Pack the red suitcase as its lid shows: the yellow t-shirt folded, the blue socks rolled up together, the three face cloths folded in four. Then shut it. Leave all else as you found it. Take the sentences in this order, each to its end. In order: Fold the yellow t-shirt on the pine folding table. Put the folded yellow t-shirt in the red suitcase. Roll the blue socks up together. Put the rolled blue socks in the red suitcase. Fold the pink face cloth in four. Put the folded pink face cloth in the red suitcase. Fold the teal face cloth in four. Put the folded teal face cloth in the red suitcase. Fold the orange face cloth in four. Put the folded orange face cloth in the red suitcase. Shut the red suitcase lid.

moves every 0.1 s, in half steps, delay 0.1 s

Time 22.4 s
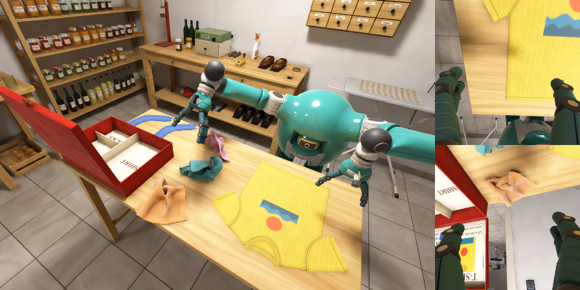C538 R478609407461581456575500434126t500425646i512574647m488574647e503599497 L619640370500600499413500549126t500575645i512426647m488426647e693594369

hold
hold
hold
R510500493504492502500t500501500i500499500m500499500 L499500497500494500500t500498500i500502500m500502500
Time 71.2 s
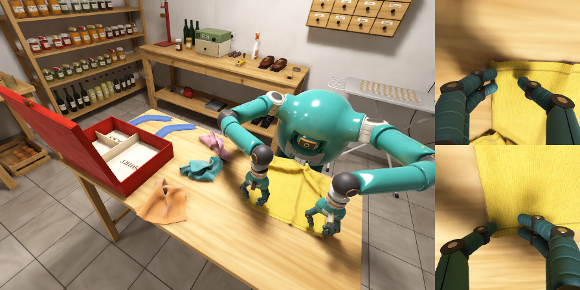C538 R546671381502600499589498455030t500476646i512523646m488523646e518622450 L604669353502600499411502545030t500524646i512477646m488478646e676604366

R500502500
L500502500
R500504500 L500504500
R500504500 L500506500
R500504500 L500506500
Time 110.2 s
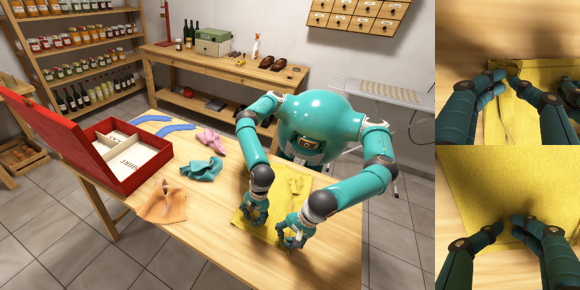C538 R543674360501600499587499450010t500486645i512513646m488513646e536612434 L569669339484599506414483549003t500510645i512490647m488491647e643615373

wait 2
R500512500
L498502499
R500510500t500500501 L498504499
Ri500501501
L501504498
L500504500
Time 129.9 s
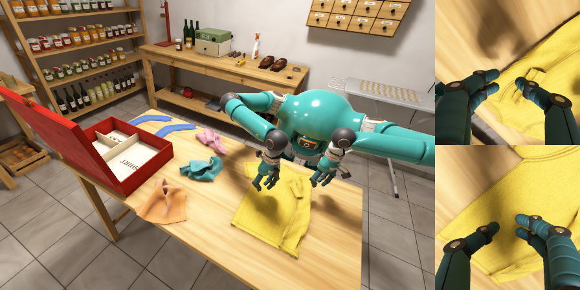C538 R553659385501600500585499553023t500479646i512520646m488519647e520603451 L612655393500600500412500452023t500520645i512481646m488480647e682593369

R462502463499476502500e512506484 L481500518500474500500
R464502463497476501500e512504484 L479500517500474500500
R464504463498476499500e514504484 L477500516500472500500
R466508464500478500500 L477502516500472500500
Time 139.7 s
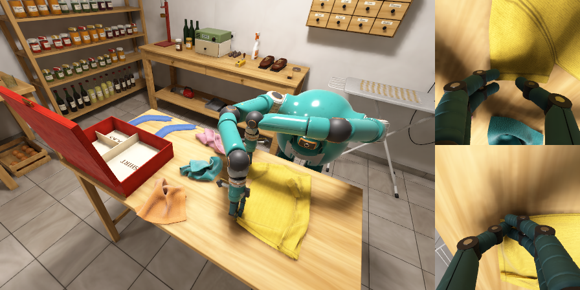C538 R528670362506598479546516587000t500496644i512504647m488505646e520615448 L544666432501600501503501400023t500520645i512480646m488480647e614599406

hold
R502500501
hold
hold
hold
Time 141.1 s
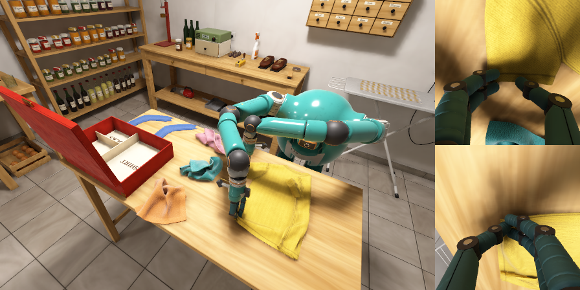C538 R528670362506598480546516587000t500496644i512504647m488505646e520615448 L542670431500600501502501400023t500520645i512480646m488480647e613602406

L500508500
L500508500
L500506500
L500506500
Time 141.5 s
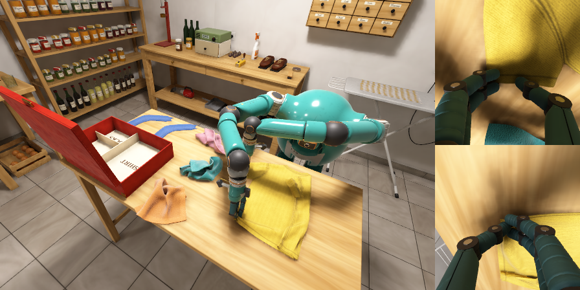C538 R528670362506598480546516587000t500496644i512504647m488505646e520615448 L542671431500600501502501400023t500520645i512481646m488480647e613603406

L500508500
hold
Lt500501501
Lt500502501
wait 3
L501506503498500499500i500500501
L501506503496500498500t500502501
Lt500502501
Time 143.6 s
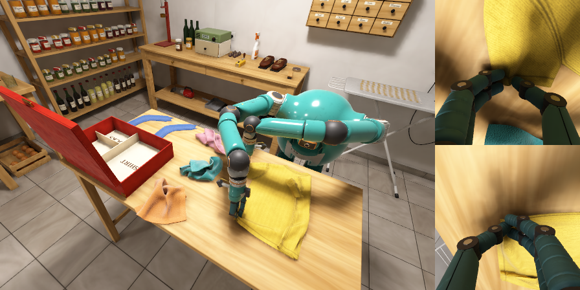C538 R528670362506598480546516587000t500496644i512504647m488505646e520615448 L542672431500600499502499400007t500513645i512489646m488488647e612602407

Lt500496500i500505500m500505500
Lt500496500i500505500m500505500
Lt500495500i500505500m500505500
L502508501t500500501i500505500m500506500
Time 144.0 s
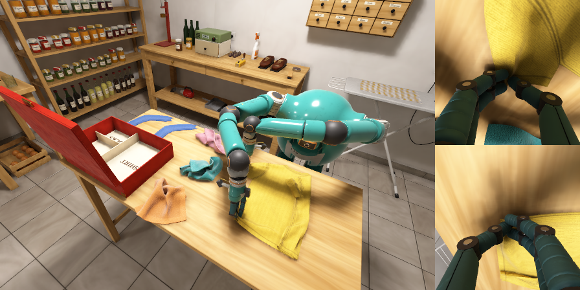C538 R528670362506598480546516587000t500496644i512504647m488505646e520615448 L542671431500600499502499400000t500509646i512494647m488494647e612602407

Lt500501500i500506500m500506500
L500508500t500489495i500509496m500509496
Lt500478489i500516491m500516491
L501506498t500470482i500521487m500521487
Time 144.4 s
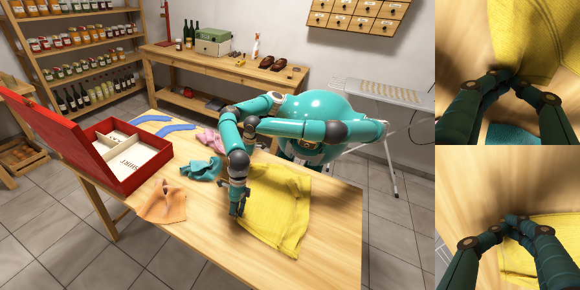C538 R528670362506598479546516587000t500496644i512504647m488505646e520616448 L542671431500600499502499400000t500509646i512497647m488498647e612602407

Lt500473484m500516490
L500506500
hold
hold
L500508500
hold
hold
L502506501
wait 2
R500498500499502502500 L500498500504502502500
R500494500 L501490498508502502500
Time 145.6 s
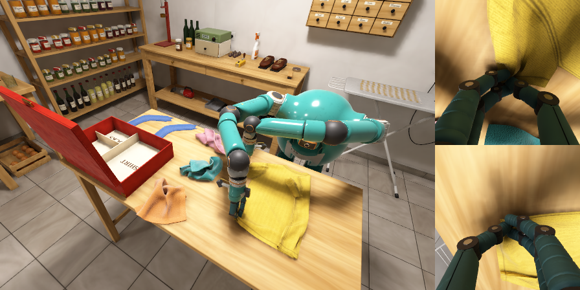C538 R528670362506598480546516587000t500496644i512504647m488505646e520616448 L543672431500600499502499400000t500506645i512496647m488503644e612602407

R501490498500502504500 L504480497512502503500
R501488498 L506472496514502502500
R505488498501500507500 L507468494516504503500
R505490498501502507500 L507470494516504503500
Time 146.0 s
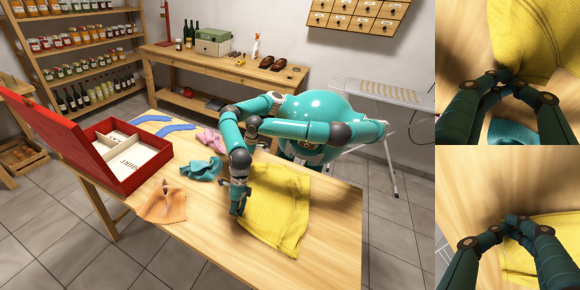C538 R528668362503598479547517587000t500496644i512504647m488505646e520614448 L543667431498600509500509400000t500506645i512496647m488503644e616602402

R505490498501502507500 L510472493516504503500
R504490497 L510474493516502503500
R506490496500500504500 L511474492516502503500
R506490496501502507500 L512474492516504503500
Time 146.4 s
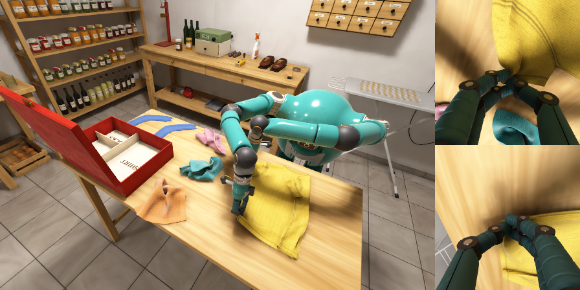C538 R529666361498598480547519586000t500496644i512504647m488505646e522612447 L545661430496598520497520402000t500506645i512496647m488503644e620601396

R506490496501502507500 L515476492516506503500
R508490497502502505500 L515476492514508504500
R509490495502500505500 L516476490513508506500
R510490493501500507500 L520476490514508504500
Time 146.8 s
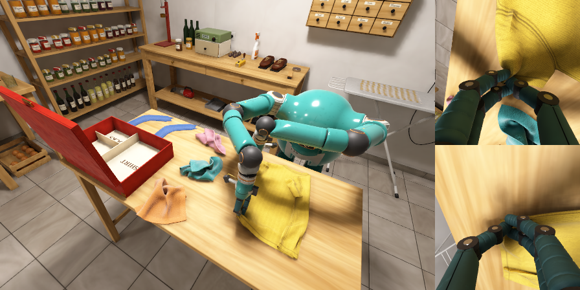C538 R530664360494598481547520586000t500496644i512504647m488505646e523611445 L548656428495595530493530405000t500505645i512496647m488503644e623602392

R511492494501502507500 L522478486514508504500
R511492494501502507500 L524480487514510504500
R511492494 L526482486514510504500
R512492492502500505500e517488488 L526484486514508504500
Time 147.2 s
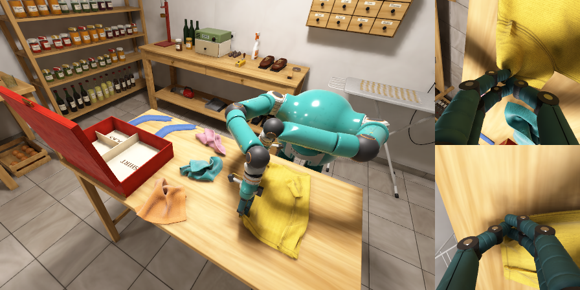C538 R532662359489598481547522586000t500496644i512504647m488505646e526609443 L553651426493592540485538409000t500505645i512496647m488503644e629603386

R512494492501500507500e518486486 L526484486511508505500
R515494492501502507500 L527486484510510507500
R514498493502502505500 L527488484510512507500
R513492491499500506500 L527486484510512507500
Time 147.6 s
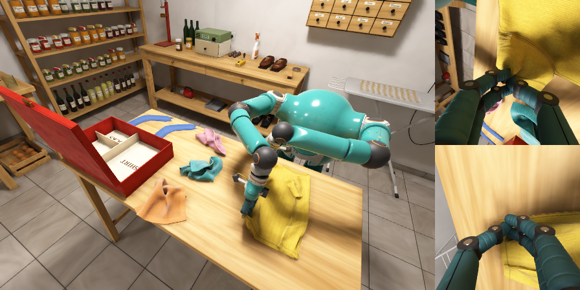C538 R535661358484597483546523586000t500497644i512504647m488506646e529607441 L558648423493588548478545414000t500505645i512496647m488503644e635605380

R514496493501500507500 L529490485508512506500
R514496493502502505500 L532490484508512506500
R515496492502502505500 L532490484508512506500
R516498490501500507500 L532492484507512508500
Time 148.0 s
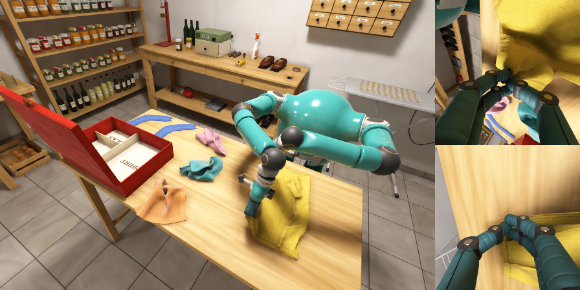C538 R538659356480596484546524585000t500497644i512504647m488506646e534606437 L566645419493583555466550420000t500505645i512496647m488503644e643608374

R515498492501500507500 L533496482507512508500
R517500492502502505500 L533498482507512508500
R515500492502502505500 L532500484507512508500
R515500492501500507500 L531500486505512509500
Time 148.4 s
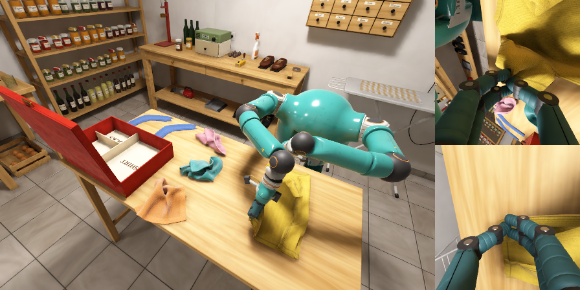C538 R541659354475596484545525586000t500497644i512504647m488506646e537606435 L572644416493580559458551425000t500505645i512496647m488503644e649610371

R515500492501500507500 L530502483504512511500
R518502491499502506500 L532504484502512510500
R515504492499502506500 L532506484502512510500
R515504492502500505500 L532506484501512512500
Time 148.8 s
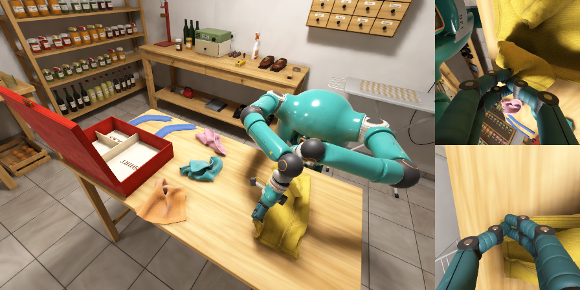C538 R545659352471594485545527585000t500497644i512504647m488506646e541606433 L579644413493578562448550431000t500505645i512496647m488503644e656613368

R513502491502500505500m500480489 L532506484503512512500
R515502492501502507500 L530506483504512511500
R514504493501502507500 L527508484502512510500
R512506492502500505500 L526508488501512512500
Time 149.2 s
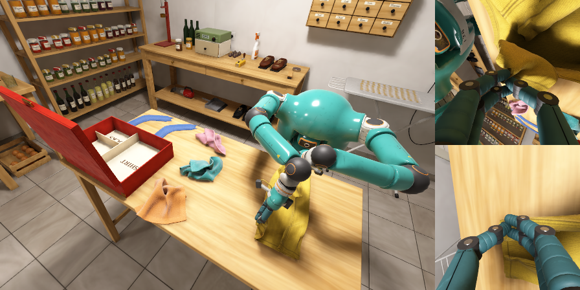C538 R548660350466593486544529585000t500497644i512504647m488506646e547606429 L586646409492576565436546438000t500505645i512496647m488503644e665617365

R511506492502500505500 L526510488499510513500
R512506492501502507500 L526512486499508513500
R514506493501502507500 L526516488498508514500
R512508492501502507500 L526518488498508514500
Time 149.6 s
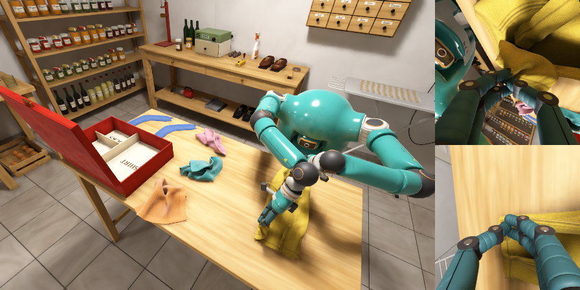C538 R550661349462592488543529585000t500497644i512504647m488506646e551607428 L591648406490576565429540442000t500505645i512496647m488503644e670619364

R511508494 L525518489499510513500
R509508495502500505500 L523518489499510513500
R509510495501500507500 L519520491496508514500
R509510495501502507500 L517520492496508514500
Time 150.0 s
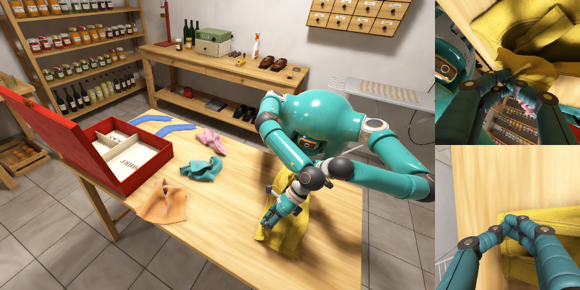C538 R552662347458590489542530585000t500497644i512504647m488506646e556609426 L596652404486575564422531447000t500505645i512496647m488503644e677623363

R509510495501502507500 L515520492496506514500
R506510496501500507500 L514520493496504514500
R506510496502500505500i500488494 L513522495495504515500
R504510497500502504500t500517489 L511522496495504515500
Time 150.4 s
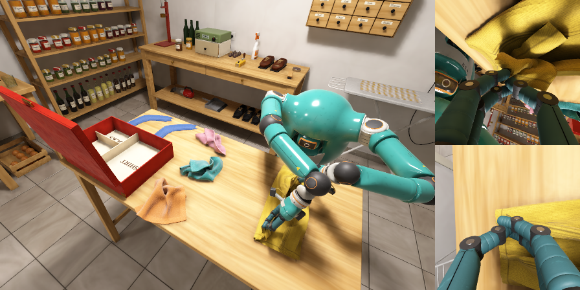C538 R554665346453588490541532585000t500502641i512494642m488506647e561611424 L600657402480576562416520449000t500505645i512496647m488503644e685627363

R505510498499502506500i500488493 L511524496495502515500
R504510497501500507500 L509524495495502515500
R504512497501500507500 L508524497495504515500
R504512497502500505500 L507524499495504515500e527508504
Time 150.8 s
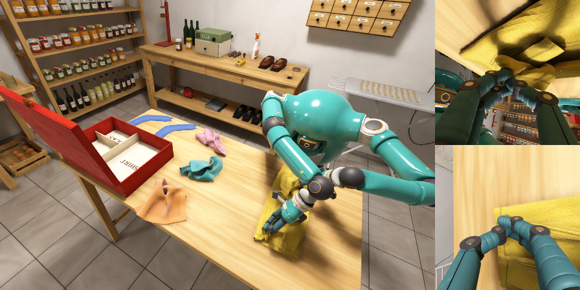C538 R555667346449586491541533585000t500502641i512494643m488506647e564612423 L601661401474575560414509451000t500504645i512496647m488503644e691629364

R503508499502502505500 L505520498497502512500
R503506499 L503514499498502508500
R500504500499500502500 L500508500
L500504500499500502500
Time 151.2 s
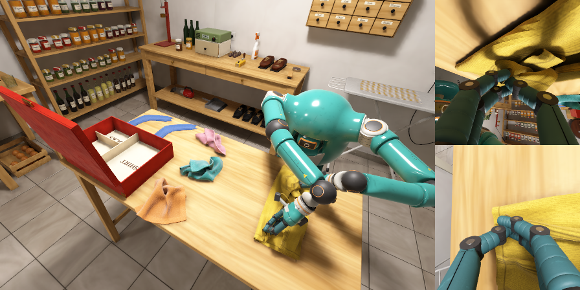C538 R556669346446584492540534585000t500502642i512494643m488506647e567614422 L602665401469574559412501453000t500504644i512496647m488503644e695631364

hold
hold
hold
L498498499
R497496501499500497500 L495494502502498496500
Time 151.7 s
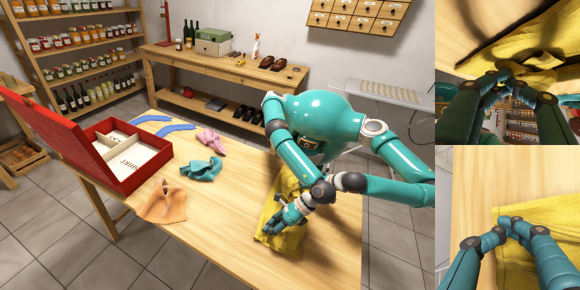C538 R555669346446584492540534585000t500502642i512494643m488506647e566614422 L602666401468574559412500453000t500504644i512496647m488503644e695631364

R495494502498500495500 L489486506502496492500
R491492505497498492500 L482480509503496488500
R490492507496498489500 L477476511504496486500
R488490508495498487500e458478514 L476476513505496485500
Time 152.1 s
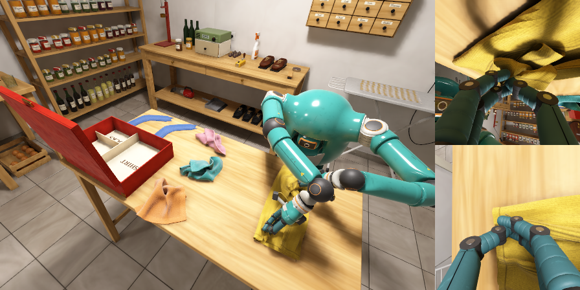C538 R554668346449586490541534585000t500502642i512494643m488506647e562613423 L600663402470575559413505451000t500504644i512496647m488503644e691630364

R488492508497498488500 L476478513505496485500e460486497
R488492508496498489500e464486512 L476480513505494485500
R489500508496498489500 L476484513507494485500
R487482505494498489500 L473474512504496486500
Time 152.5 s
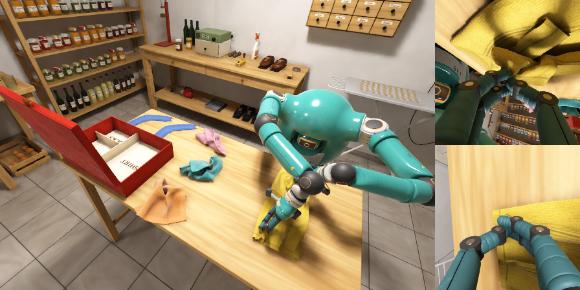C538 R552667348457589488542532585000t500502642i512494643m488506647e554611426 L595659405477576561416517448000t500504645i512496647m488503644e682627363

R488496508497498488500 L474486514505496485500
R486496507497498488500 L473488512505494485500
R488496508494498489500 L473490512505494485500
R486498507494498489500t500518488 L474492514505494485500
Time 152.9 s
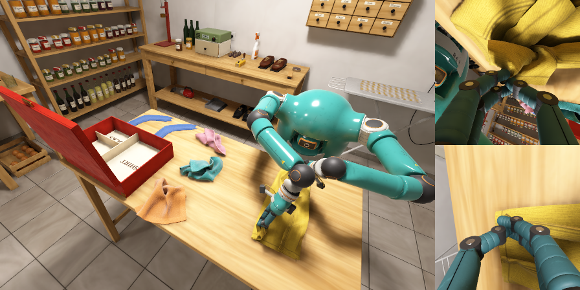C538 R549664349466593483544531584000t500502642i512494643m488506647e544608431 L589654408484575564421529445000t500504645i512496647m488503644e671624364

R486498507496498489500 L471494515504494486500
R485498508498498490500 L469496514503492488500
R485500508498500490500 L468496516502488490500
R482500509498500490500 L465498519502486490500
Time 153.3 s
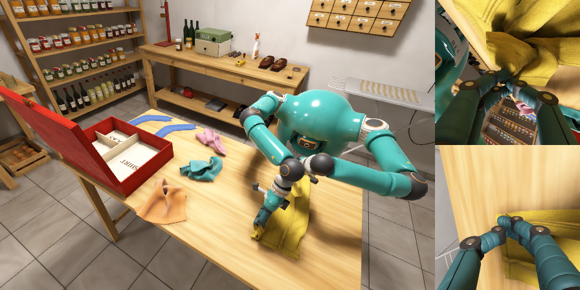C538 R546664351473594480545531584000t500502642i512494643m488506647e538608434 L583653411488575565428538442000t500504645i512496647m488503644e662622365

R482500511498498490500 L460498519502486490500
R482500511498498490500 L458498518502488490500
R482500509498498490500 L461498517502488490500
R483500508498500490500 L466500517502486490500
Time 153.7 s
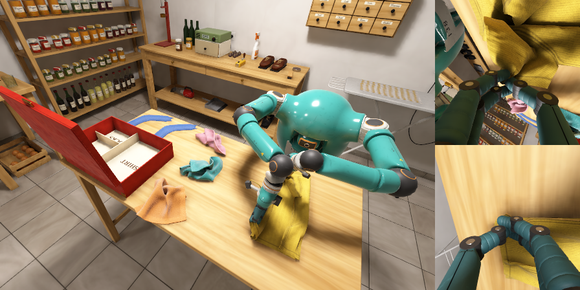C538 R543664353480595478546529584000t500502642i512494643m488506647e534609437 L575653414487575565436544437000t500504645i512496647m488503644e656621367

R486500507498500490500 L471500515502486490500
R490500507498498490500 L478500510502486490500
R494500504499498493500 L486498507502488492500
R497500501501500498500 L496500503500498500500
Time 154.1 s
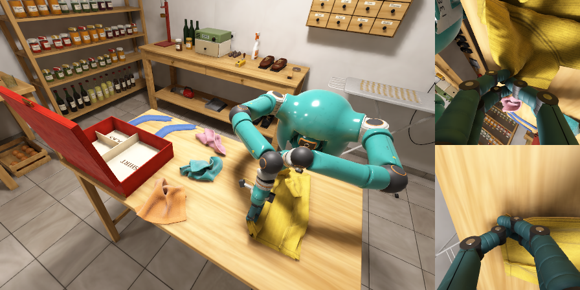C538 R540664355487596477548526584000t500502642i512494643m488506646e529610440 L569653418486575565447550431000t500504644i512496647m488503644e650620370

R504502497502502505500 L508504497499508506500
R507502494502502510500 L517506492498512510500
R509504495502500510500 L523508489498512510500
R511504496502500510500 L528510487498514510500
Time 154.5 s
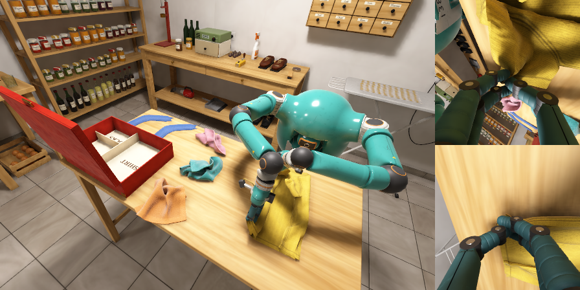C538 R541664354484596478548527584000t500502642i512494643m488506646e530610439 L570653417486575565443548433000t500504644i512496647m488503644e651621369

R512504492502502510500 L534514485498514510500
R513504491500502509500 L536514484498514510500
R512504492500502509500 L536514484498514510500
R512504492502502510500 L534512485498514510500
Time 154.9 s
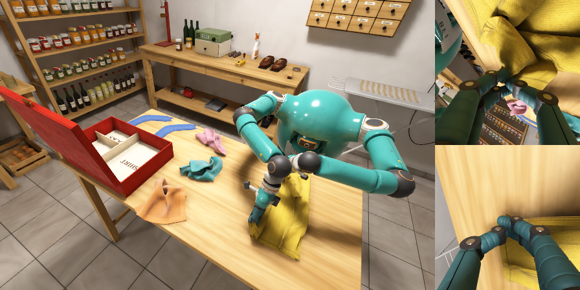C538 R543665353478595479546529584000t500502642i512494643m488506646e534609436 L577656414487575565433542439000t500504644i512496647m488503644e658623367

R512504492502502510500 L531512486498512510500
R511506494503500508500 L528512487497510512500
R509506495503500508500 L527512488494508513500
R510504493505502509500 L527510490492506512500
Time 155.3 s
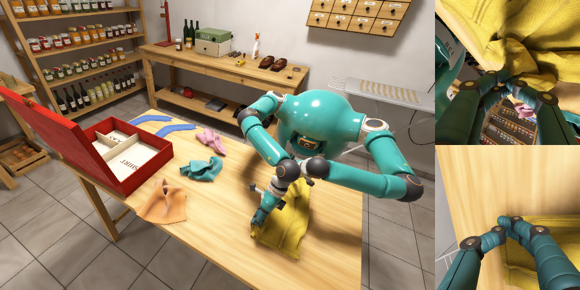C538 R545666351471594481545531584000t500502642i512494643m488506646e538609433 L584659411487575565425535444000t500504644i512496647m488503644e665626365

R511504494505502509500 L527510490492506512500
R511504494503502508500 L525512489493506515500
R510504493503502508500 L525512489493506515500
R510504493505502509500 L527510490493506515500
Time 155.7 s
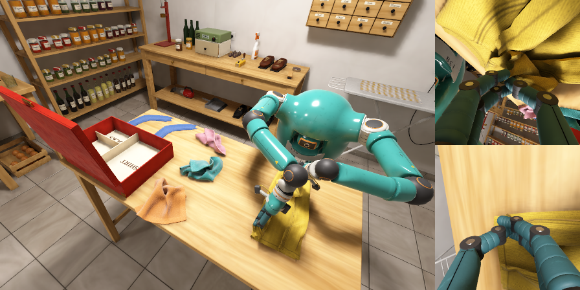C538 R547667350465592484544531584000t500502642i512494643m488506646e544610430 L589661409482577561419524446000t500504644i512496647m488503644e673627363

R509506495505500509500 L527510490491506514500
R509506495503500508500 L524512491492506512500
R509506495503502508500 L522512490492506512500e538498500
R510504493503502508500 L524512491493504515500
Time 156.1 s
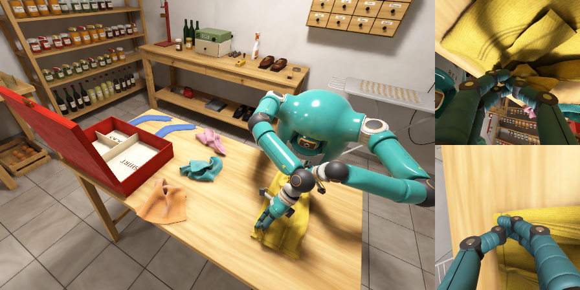C538 R549668349459590487543532585000t500502642i512494643m488506646e551611427 L595664406476579557415511449000t500504644i512496647m488503644e683628363

R510504493505502509500 L524510491493504515500
R506504496 L519510491495504511500
R505504498503500504500 L514508493495504506500
R501504498501500503500
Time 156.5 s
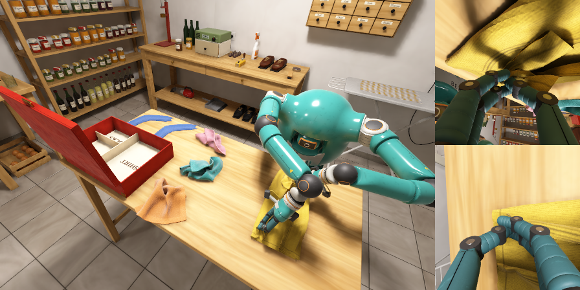C538 R551669348455589490542531585000t500502642i512494643m488506646e555612425 L599666404471579555413502451000t500504644i512496647m488503644e690629363

R503502499 L502500501499500502500
hold
hold
hold
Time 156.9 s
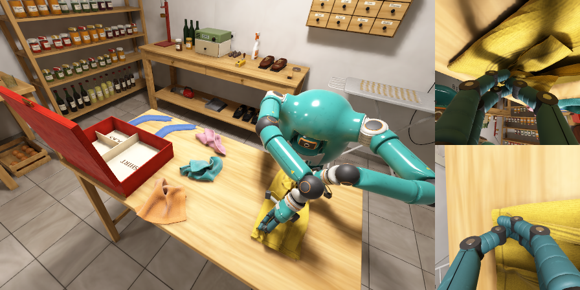C538 R551669348454588490542531585000t500502642i512494643m488506647e557613425 L600666404470579554412500452000t500504644i512496647m488503644e691629364

R504500497499500502500 L504500497
R510500493500500504500 L509500495502502501500
R516500490500500504500 L512500492
R519500487501500507500m500479488 L515500492504500502500
R519500487500500509500 L516502490
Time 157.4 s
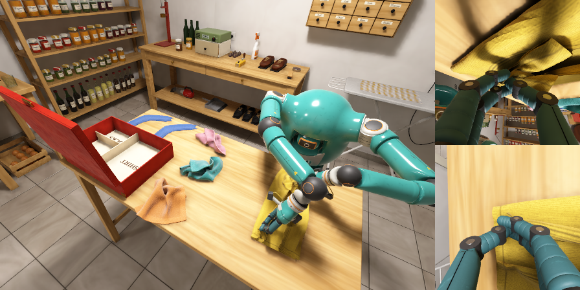C538 R553669346452587490541532585000t500502642i512494643m488506647e560613424 L601666403470578555412500452000t500504644i512496647m488503644e693629364

R521500488498500508500 L516502490504500502500
R516500490499500506500 L512500492
R511500492500500504500 L509500495
hold
